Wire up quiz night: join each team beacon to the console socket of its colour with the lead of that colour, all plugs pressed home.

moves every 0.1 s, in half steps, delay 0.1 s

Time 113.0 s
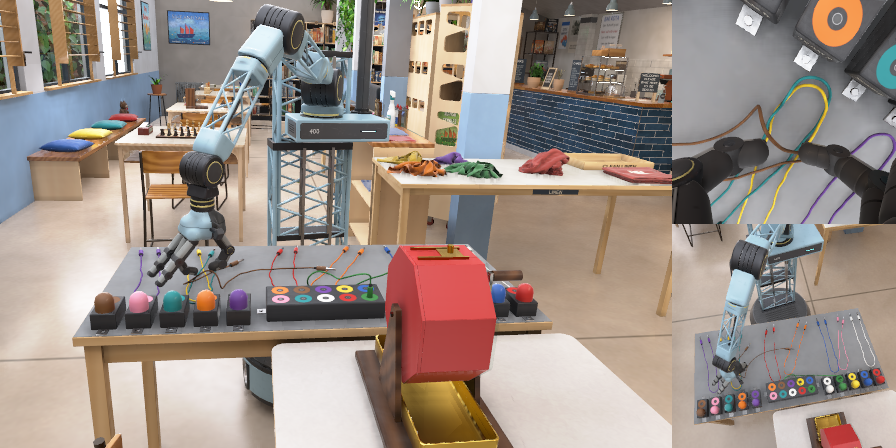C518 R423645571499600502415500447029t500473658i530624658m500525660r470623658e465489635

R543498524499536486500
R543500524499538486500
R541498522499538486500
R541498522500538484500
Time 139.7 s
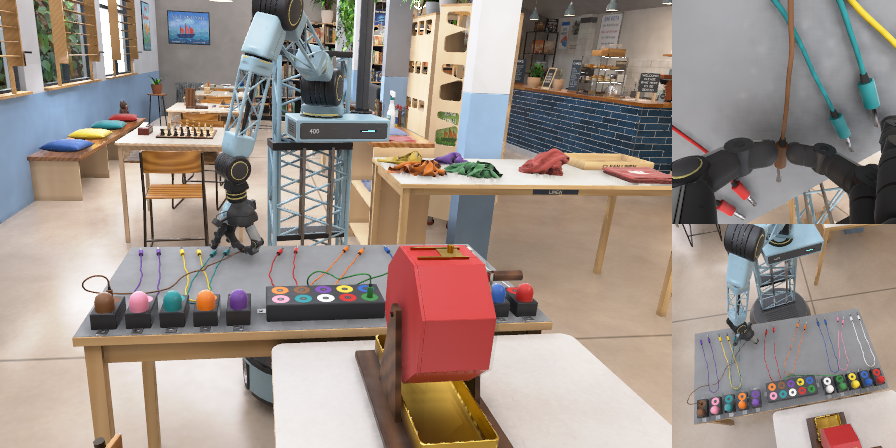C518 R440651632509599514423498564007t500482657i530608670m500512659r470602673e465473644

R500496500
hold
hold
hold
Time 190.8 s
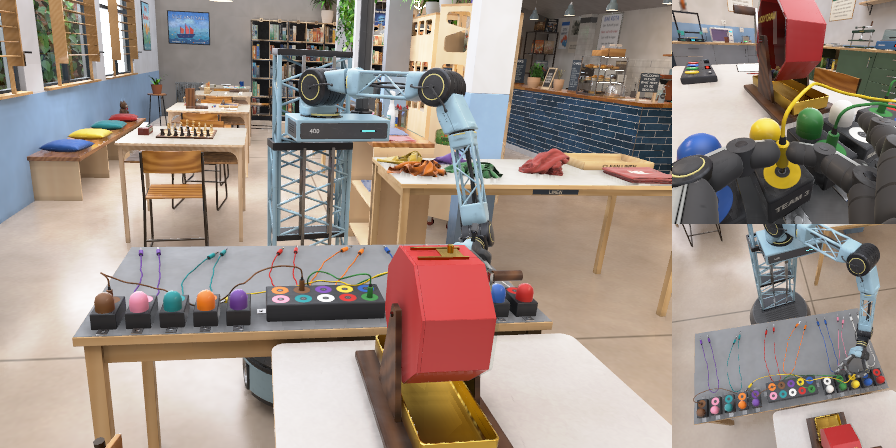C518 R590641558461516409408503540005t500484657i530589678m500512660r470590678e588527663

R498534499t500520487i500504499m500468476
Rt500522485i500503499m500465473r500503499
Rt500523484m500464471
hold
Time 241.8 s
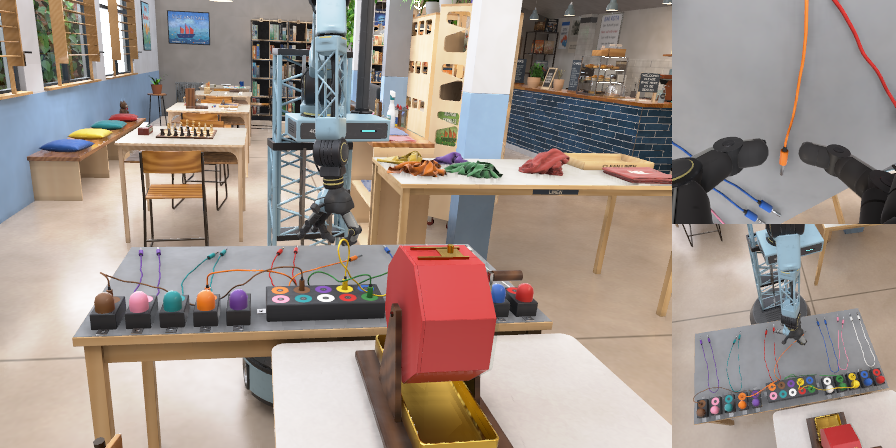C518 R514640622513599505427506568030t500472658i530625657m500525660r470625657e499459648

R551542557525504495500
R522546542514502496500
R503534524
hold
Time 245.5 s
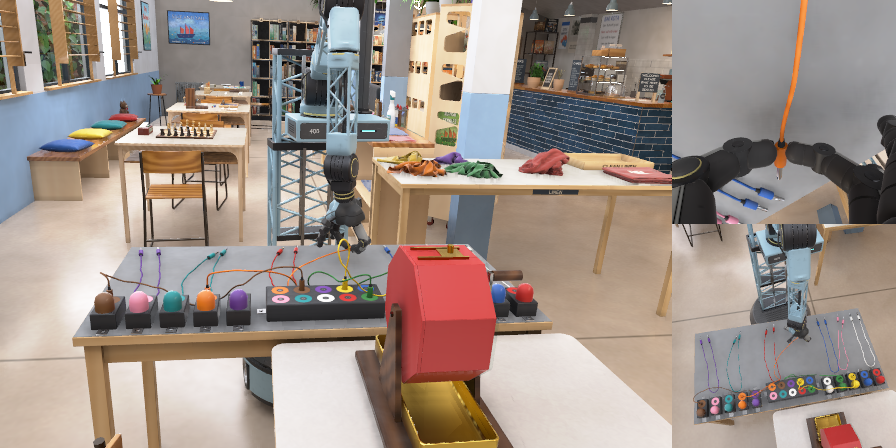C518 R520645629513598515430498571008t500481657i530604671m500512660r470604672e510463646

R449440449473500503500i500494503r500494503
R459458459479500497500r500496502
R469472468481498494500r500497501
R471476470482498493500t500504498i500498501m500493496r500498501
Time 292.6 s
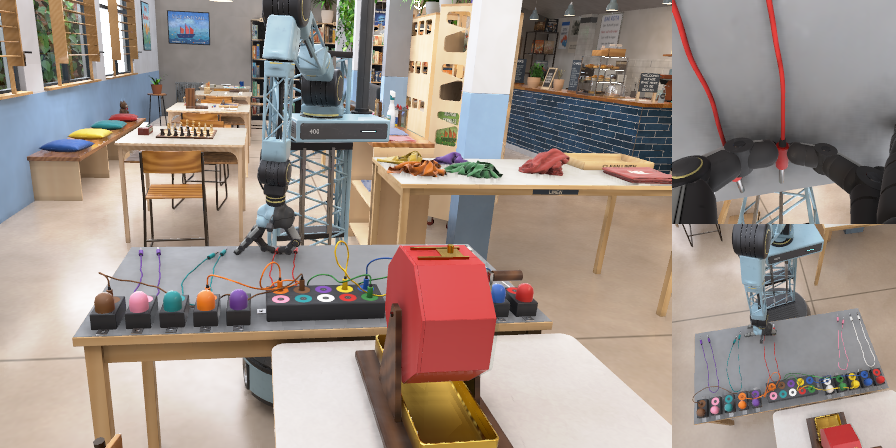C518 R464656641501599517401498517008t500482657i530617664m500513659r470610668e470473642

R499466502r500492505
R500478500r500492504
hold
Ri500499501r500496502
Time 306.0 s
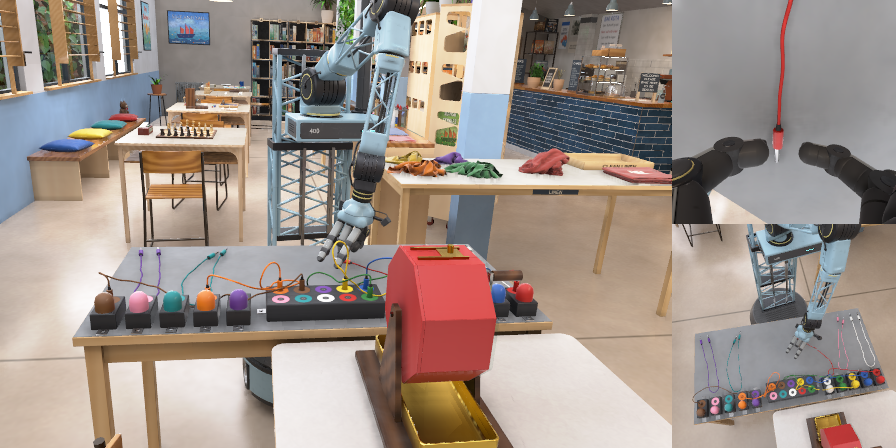C518 R521649624486599508446499416029t500473657i530624657m500525660r470619662e546471652

hold
hold
R499524504t500503500m500497500
R499546510t500505500m500495500
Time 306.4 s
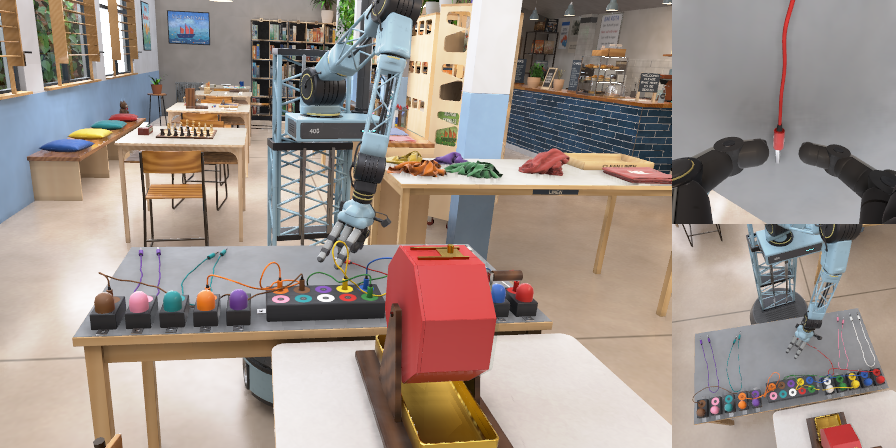C518 R521649624485599508446498416029t500473657i530624657m500525660r470619662e547471652

R498550509m500495500
R499536502t500504500m500495500
R499518502m500495500
Rt500503500m500495500
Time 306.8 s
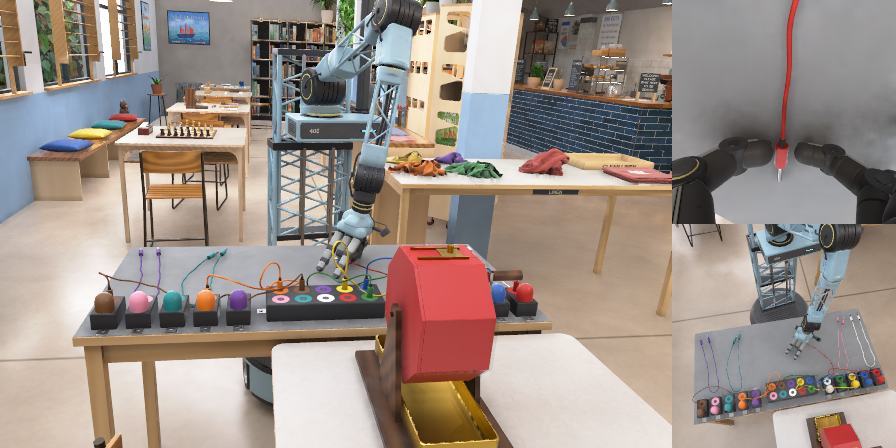C518 R521658625485598508446498416018t500478657i530624657m500519659r470619662e547478648

Rm500496501
Rt500503501m500496501
Rt500503501m500496501
Rt500503501m500500501
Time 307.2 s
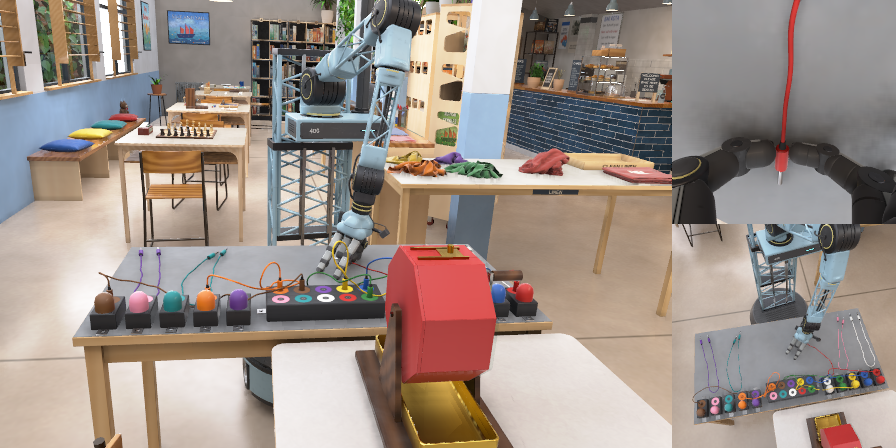C518 R521658625485599508446498416011t500480657i530624657m500515660r470619662e547478647

Rt500499500i500499501m500498499
Rt500501499i500497503m500495497r500503498
Rt500502498i500494505m500493496r500498502
R500502500i500492506r500494504
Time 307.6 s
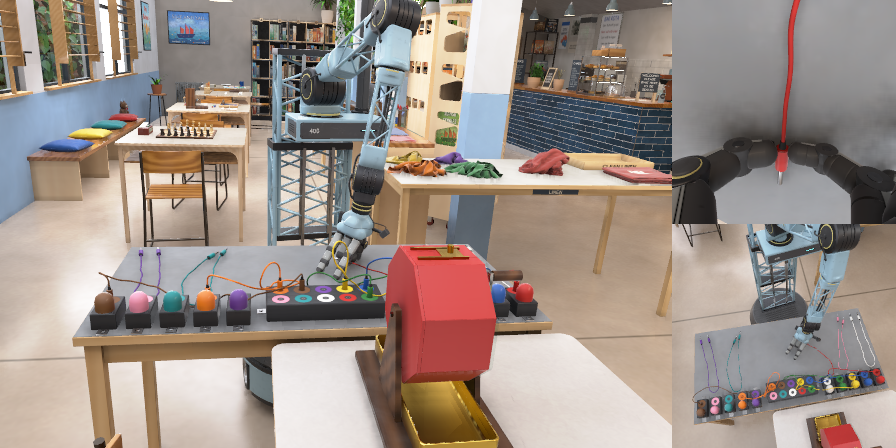C518 R521658625485599508446498416009t500481657i530624658m500513659r470620661e547478647

R500496500t500504499m500493497r500492506
R502490501i500492506r500492506
R502480501i500492506r500492505
R500472500t500504499i500492506m500493497r500493504
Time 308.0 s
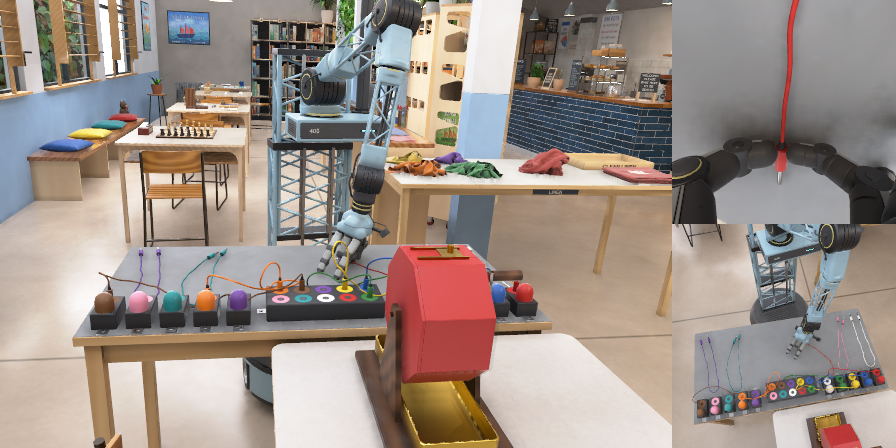C518 R521657625485599507446498416007t500481657i530617662m500512659r470611668e547477649

R498466499i500492505r500496502
R500466500i500492505m500494498r500494503
R500476500t500502500i500492505m500496499r500494503
Ri500496503m500497499r500497501
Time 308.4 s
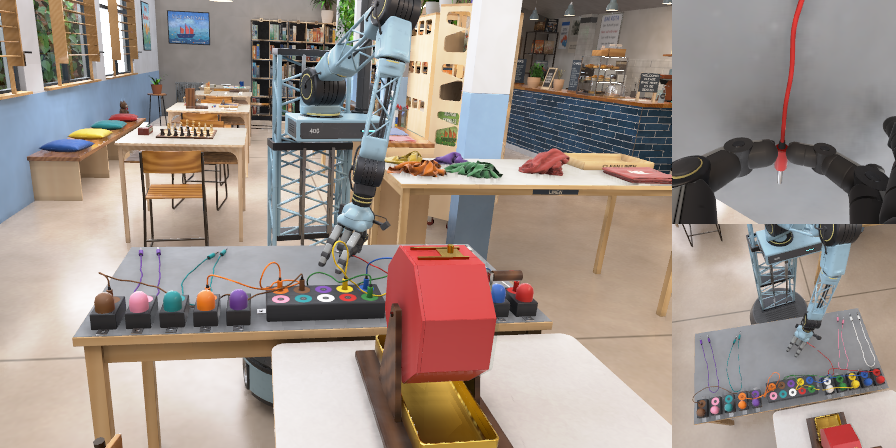C518 R521650625485599508446498416007t500482657i530607669m500512660r470603672e547471652

Rt500502499i500497502r500502499
Ri500500501r500504498
Ri500501499r500504498
Ri500502499r500503498
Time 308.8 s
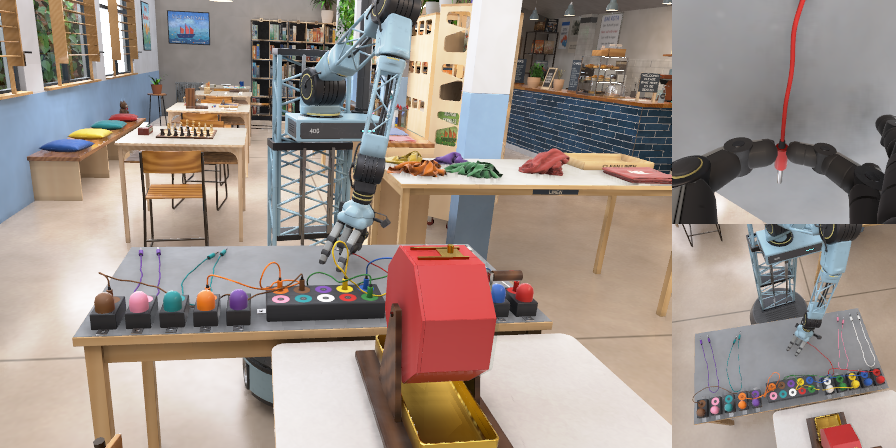C518 R521650625485599508446498416008t500481658i530605671m500513660r470604672e547471652

hold
hold
R502500501
hold
hold
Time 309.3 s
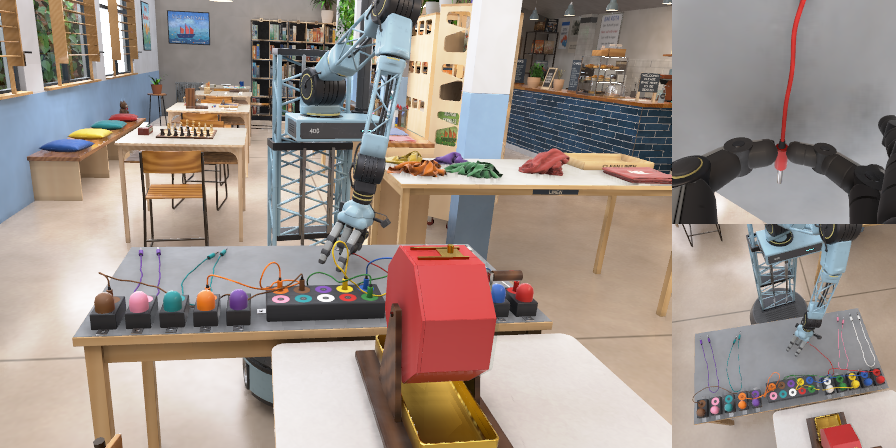C518 R521650625485599508446498416008t500481658i530606670m500513660r470606670e547471652

hold
R497482479493508505500m500496498r500501500
R498460456486516507500t500503498i500498501m500495497r500498501
R499442433479524506500i500495503m500494497r500495503
R496438425476528500500t500504498i500493504m500493496r500494503
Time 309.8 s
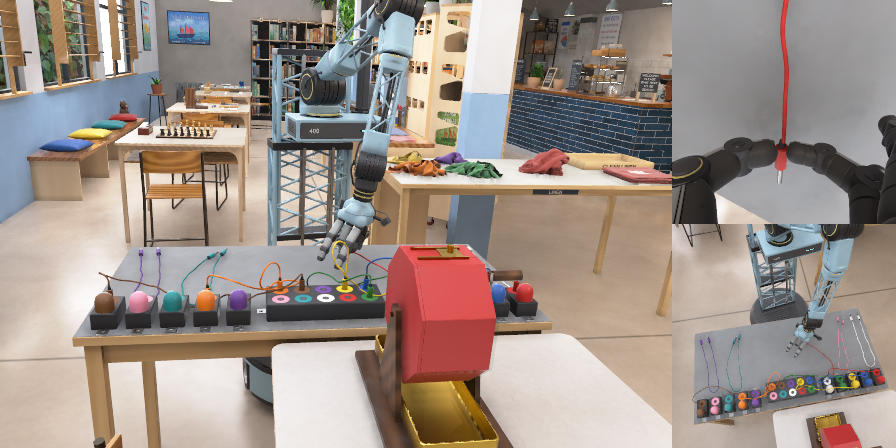C518 R521646621483598504442493419008t500481658i530606670m500512660r470606670e550470655

R492446427480526493500t500505498i500492504m500492496r500493503
R493458441484522488500t500505497m500491495r500494503
R492472454488516487500t500506497i500496502m500490495r500495502
R497480463489512485500t500504498i500497502m500494497r500496502
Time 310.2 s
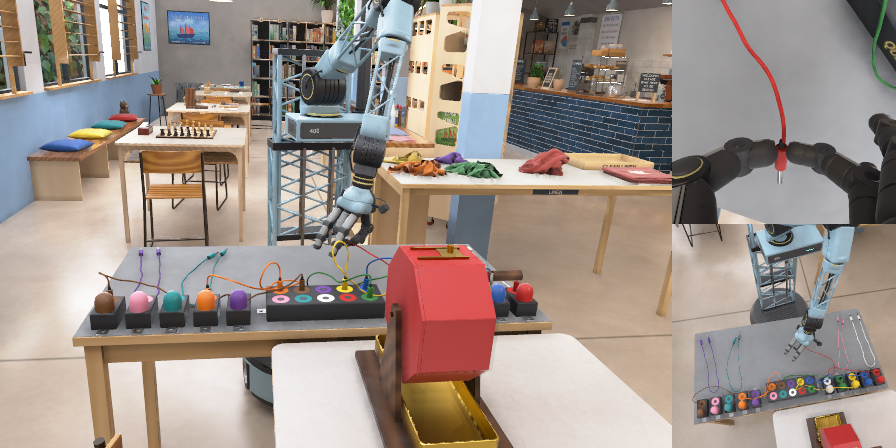C518 R519635606487599493426485434007t500482657i530597675m500512660r470598675e544461657

R495476456486516483500t500503499i500498501m500495498
R494470445483520480500m500495497r500499500
R494466439480522480500t500504498m500494496
R494468442479522485500t500503498m500495497
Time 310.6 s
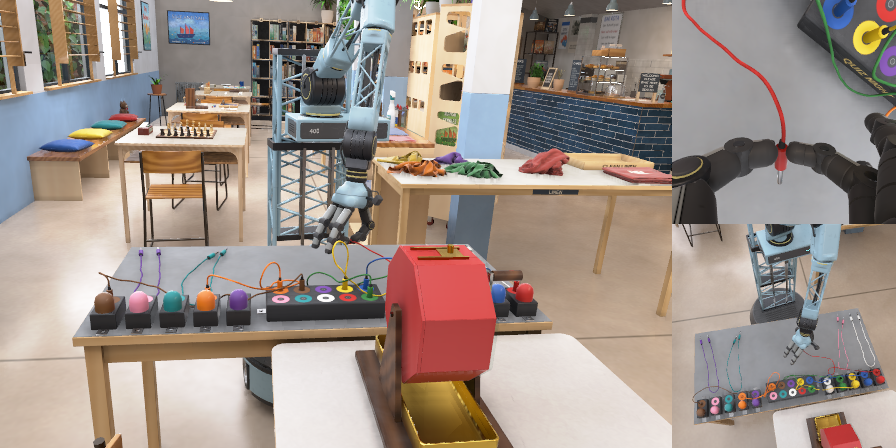C518 R519629596497599483418488445007t500482658i530595676m500512660r470594676e527456655

R497474455481518489500t500504498m500494497
R499480465482514493500t500503498i500499500m500495497r500500501
R496480462481516494500i500500499
R496474452477522496500t500503499i500501499r500501500
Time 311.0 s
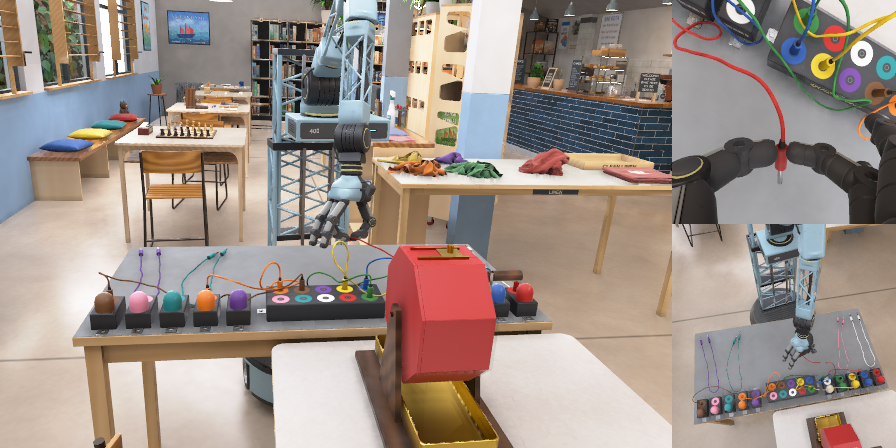C518 R518625587500596473411488456007t500482657i530595676m500512660r470595676e519453655

R499470449472524499500i500503499
R501472453470526501500
R500478460472524502500t500504498i500500501m500493497
R499482465475520505500m500492496
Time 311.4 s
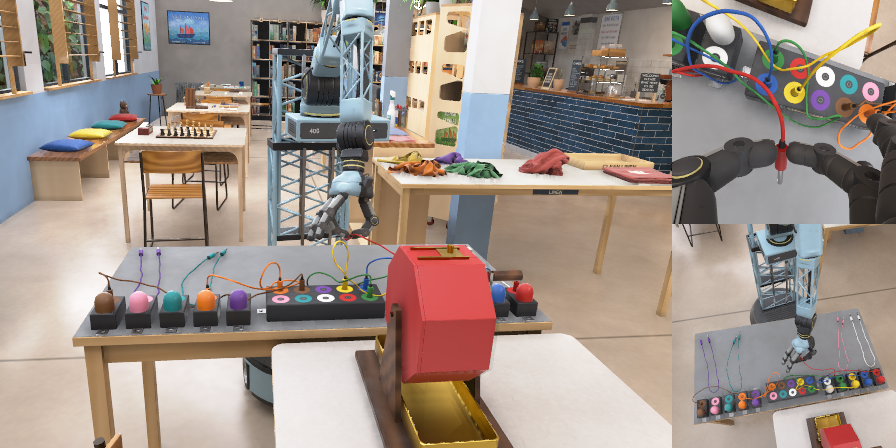C518 R517619576494589454405481476007t500482658i530597675m500512660r470596676e517452655

R501486472478516505500t500505497i500498501m500491495r500499500
R501486474480516504500t500506497m500490495
R499486473478518505500t500505497m500492495
R500482466471522506500t500503499i500499500m500495498r500499501
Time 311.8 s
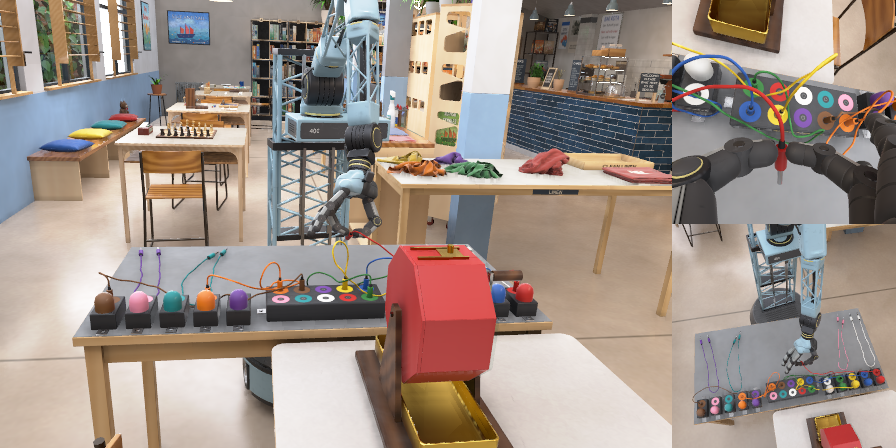C518 R517615570485581443403476491006t500482657i530595676m500512660r470595676e521454655

R502482464468526507500r500500501
R502482464468526507500t500504498m500494497
R500484466468526507500i500501500m500493495
R502486467468524507500t500505497m500491495
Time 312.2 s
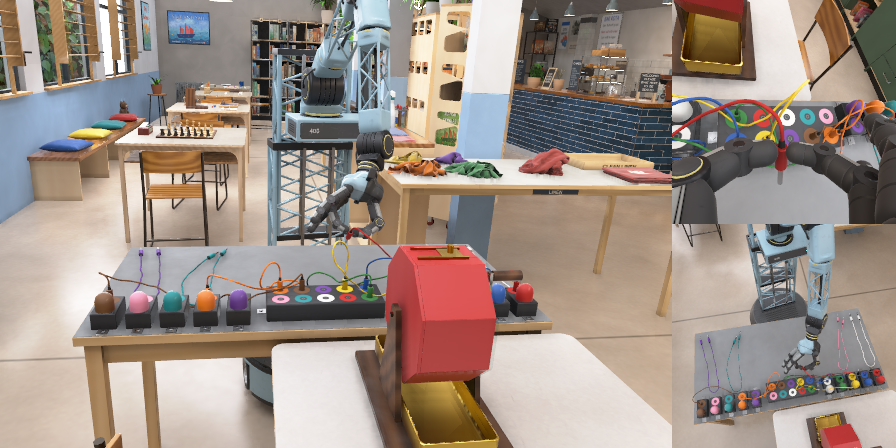C518 R516612563473569432404472511007t500482658i530594676m500512660r470595677e527457653

R502486467466524505500t500506497m500491495r500500499
R502486467466526505500t500507496m500490494
R502488467466526505500i500499500
R502494467466524505500t500507497m500489494
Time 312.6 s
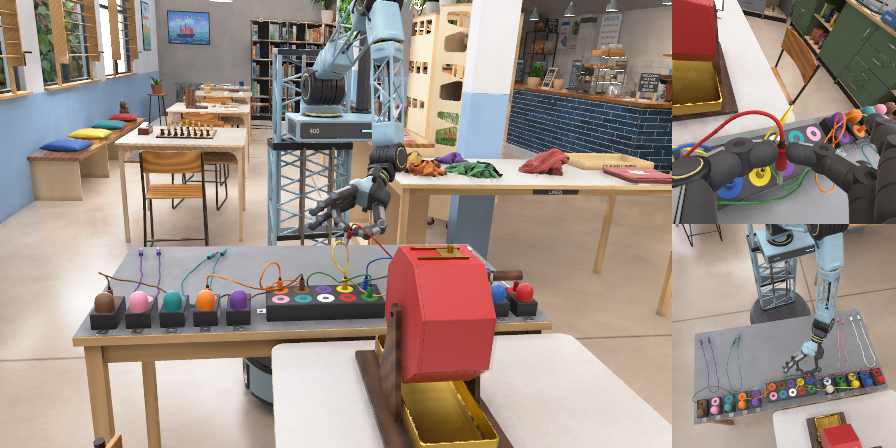C518 R516608556458551425409474533006t500482657i530595676m500512660r470594676e536466650

R502506467466524505500
R500518466466522503500
R502542467467518501500
R502562470469514500500
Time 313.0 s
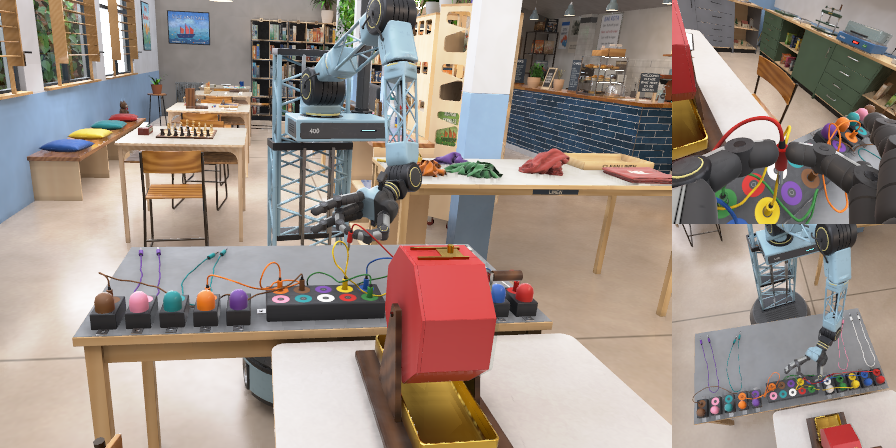C518 R516609549442531424418483555006t500482657i530594676m500512660r470595676e546485644

R502578476476508498500
R503580481483504498500t500506497m500490495r500499501
R500572487487500497500t500507497m500489494
R502560491490500497500t500506497m500490495
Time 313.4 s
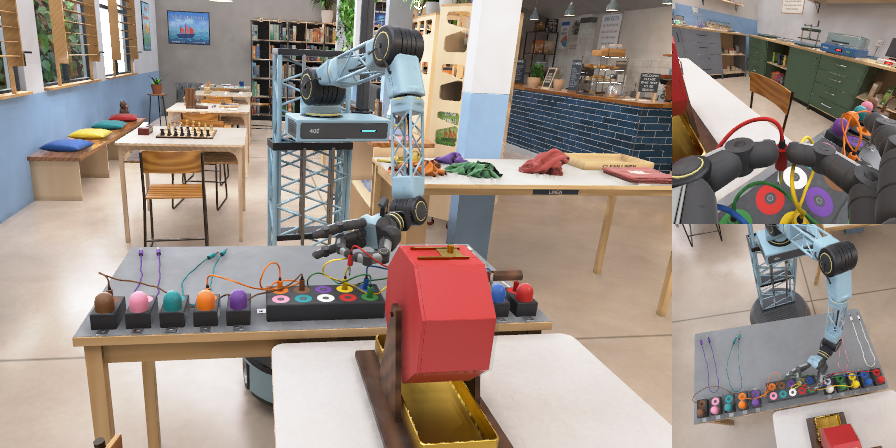C518 R516622544438520424422492562006t500482657i530594676m500512660r470595676e549501639

R501536496t500505498m500491496
Rm500492496
Rt500504498m500493496
Rt500504499i500501500m500494497r500501499
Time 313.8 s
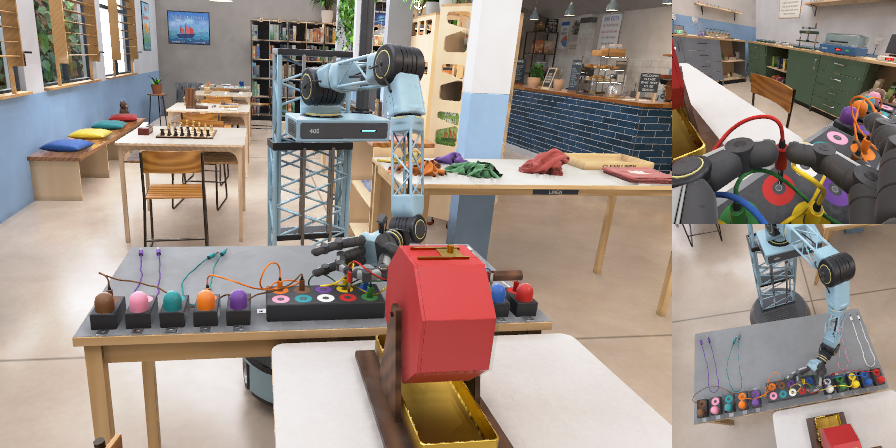C518 R516630543438517424422496562006t500482658i530594676m500512660r470594677e550511637

Ri500502499r500502499
R500506500499500502500t500506497i500505498m500489494r500506497
R500516500497500500500t500510494m500483490e510522501
R500524500497500500500t500513492i500502499m500479487r500502499
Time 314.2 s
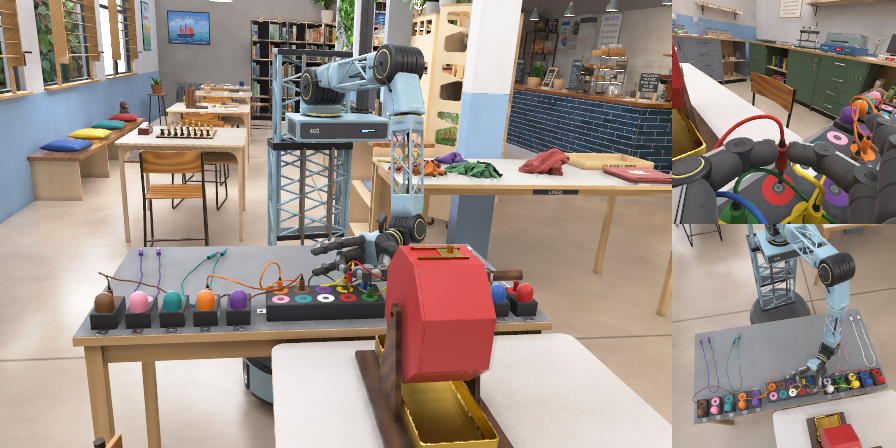C518 R516631543438517423422496562006t500482658i530598675m500512660r470598675e551513637

R501526498t500516491i500498500m500476484r500498501
R500526500t500518489i500497501m500473481
R499528502t500520488m500470478r500497502
R502522501t500522486i500499501m500466474
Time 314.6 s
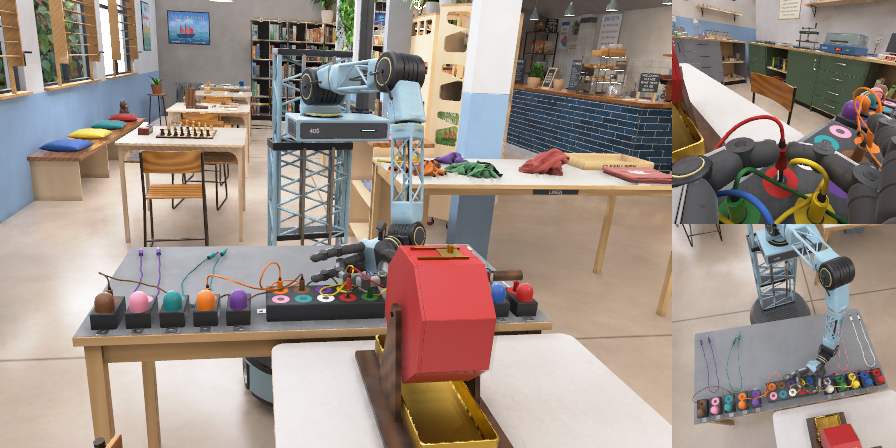C518 R516636543438516423422496562005t500483658i530596675m500511660r470597675e551518637

R500514503t500524483i500499501m500464470r500498501
Rm500463469
Rt500524483
Ri500499500
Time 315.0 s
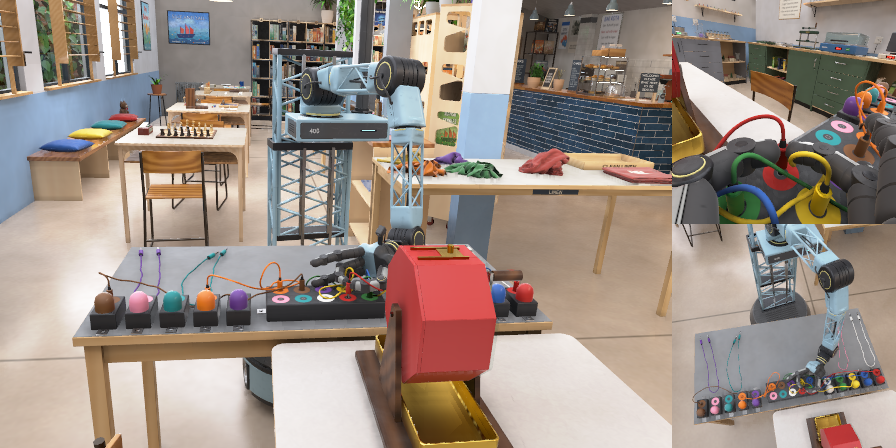C518 R516638543438516423422496562005t500484658i530595676m500512661r470596676e551519636

Rm500463470
Rt500518488i500507496m500472479r500506497
R500506500t500506495i500517491m500490492r500520488
Rt500497499i500523486m500505498r500518490
Rt500495500i500519487m500507499r500513492
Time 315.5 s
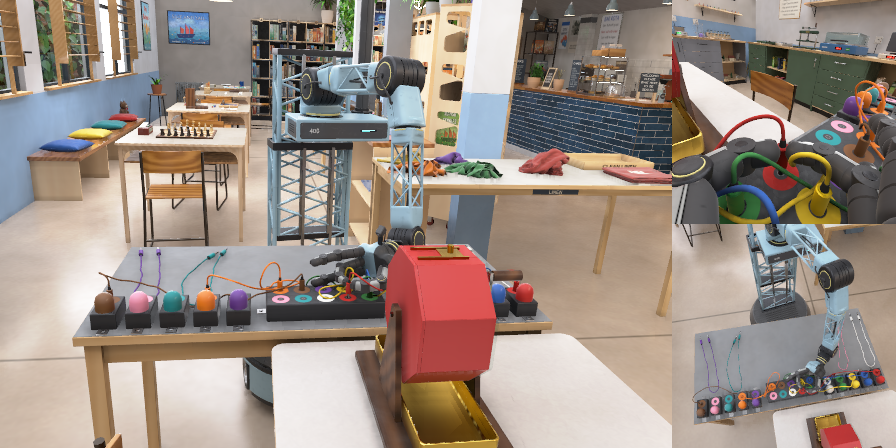C518 R516638543438516423422496563006t500484658i530606671m500512660r470607670e551519636

Rt500495501i500514489m500507500r500516487
Rt500496501i500509493m500506501r500516486
Rt500497501r500514487
Rr500508492
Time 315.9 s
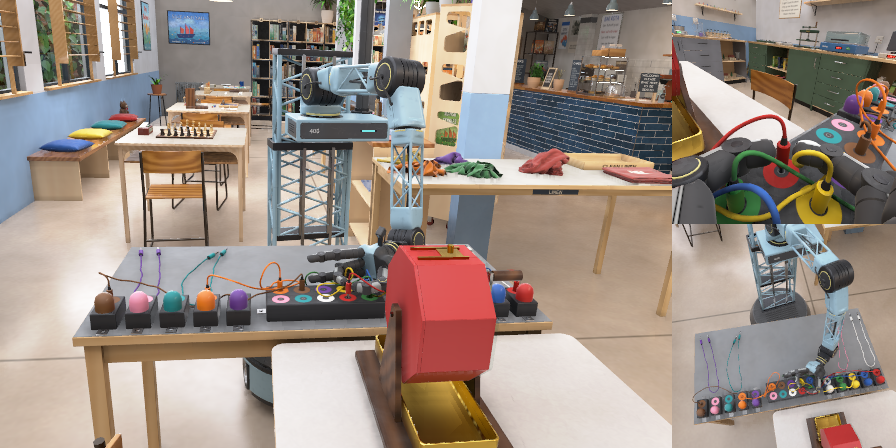C518 R516639543438516423422496562017t500479658i530623658m500519660r470623658e551520636

R499498502
R499496502t500499500r500502498
R498492499512500495500r500500501
R498490499526502491500m500499500r500498502
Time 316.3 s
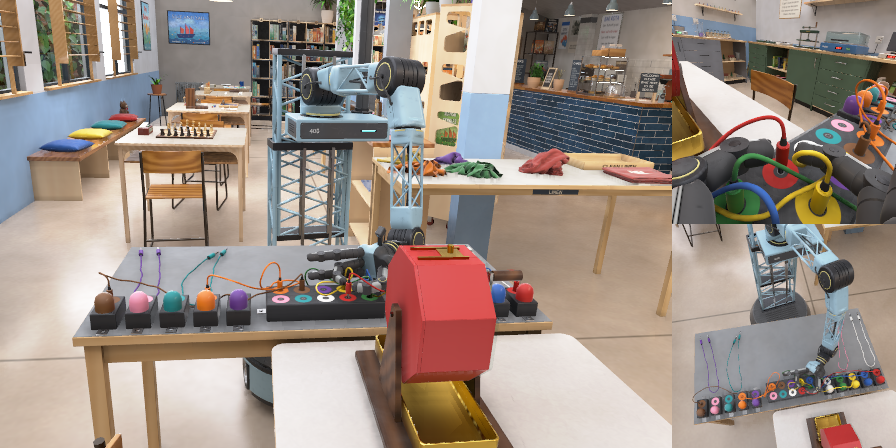C518 R516638543438516423422496562020t500478658i530625657m500521660r470631651e551519636

R497484497533504489500t500501500m500498500r500497503
R497486497535504487500r500497503
R498486496535504487500r500499501
R497486495533504489500t500501500m500499500
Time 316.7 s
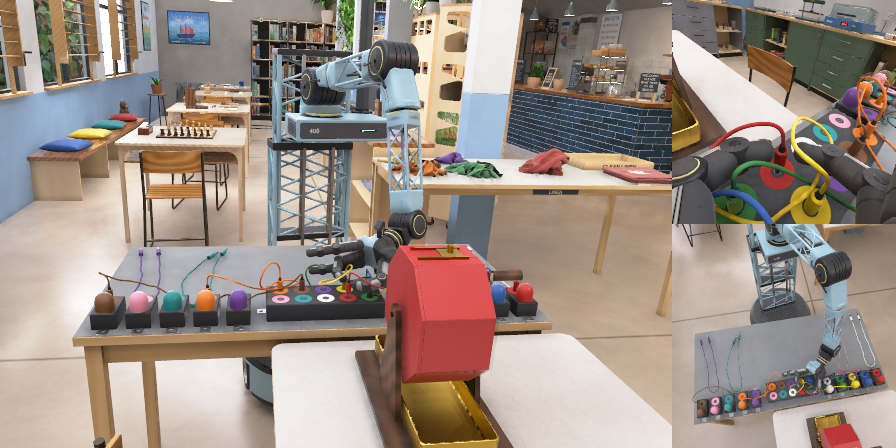C518 R515637543438535429423490562018t500478658i530625657m500519660r470626656e544507636

R498490496522502493500
Rr500500499
hold
hold
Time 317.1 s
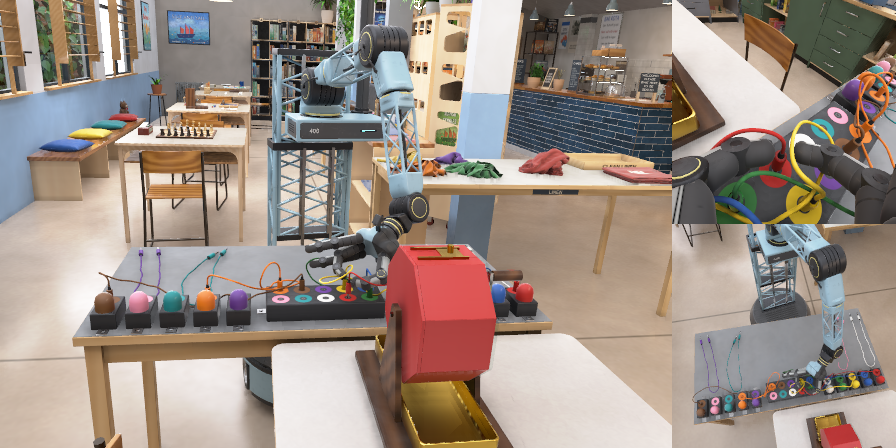C518 R515635542440549437423484561016t500479658i530625657m500519660r470623659e538499635

Rr500505496
Rr500505496
Rt500502500m500498500r500504496
R500502500t500505500m500495500
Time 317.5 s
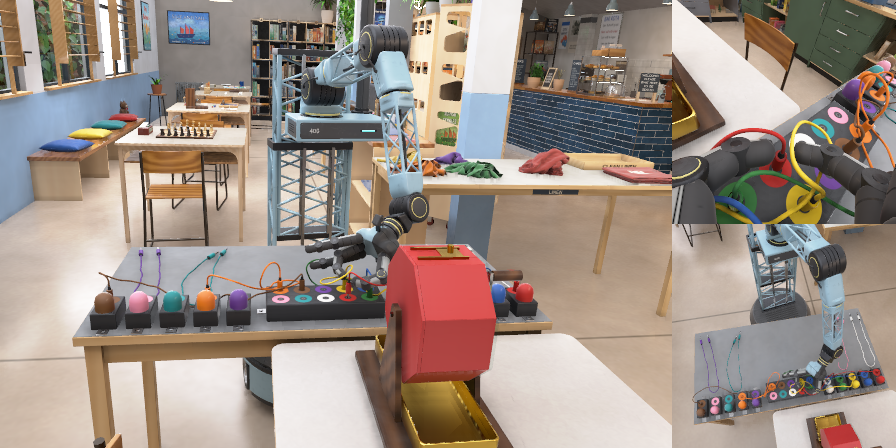C518 R515635542440549437423484561016t500479658i530625657m500519660r470624658e538499635

R498504499
R498506499t500504500m500495500
R500504500t500504500m500495500
R500504500t500501500m500495500
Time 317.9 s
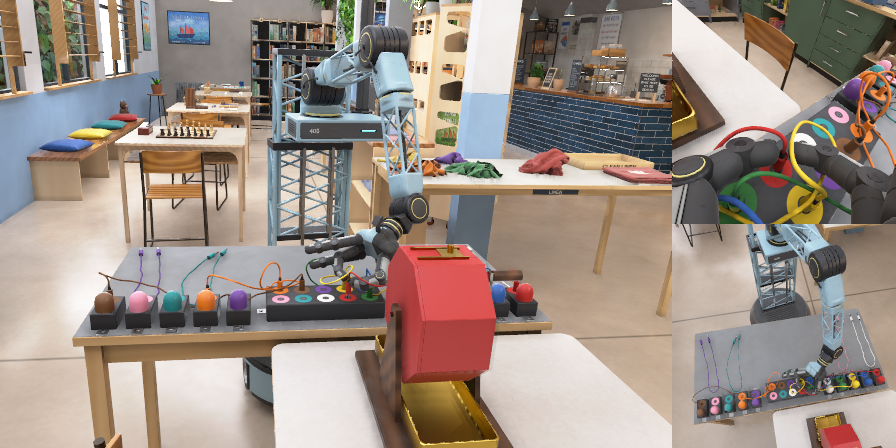C518 R515636542440549437423484562006t500484658i530625657m500513660r470624657e538499635

R500506500t500503498i500499501m500494497r500499501
R497514500t500513492i500496503m500479487r500495504
R497524500t500521485i500493506m500468475r500493506
R497534503t500523484i500493506m500466472r500492506
